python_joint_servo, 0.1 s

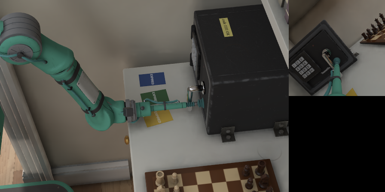R joints 84 19 71 70 31 -84 -128, 106 -730 882, 0 -100 0, -86 0 -51, 40. Torso joints 532. Camera -789 -516 2021, 64 -3 -77, -9 -99 -5
arm.servo_j([1.461, 0.328, 1.247, 1.229, 0.534, -1.462, -2.228])
arm.gripper.move(0.040)
torso.move(0.532)

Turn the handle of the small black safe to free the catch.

arm.servo_j([1.392, 0.319, 1.239, 1.230, 0.602, -1.450, -2.265])
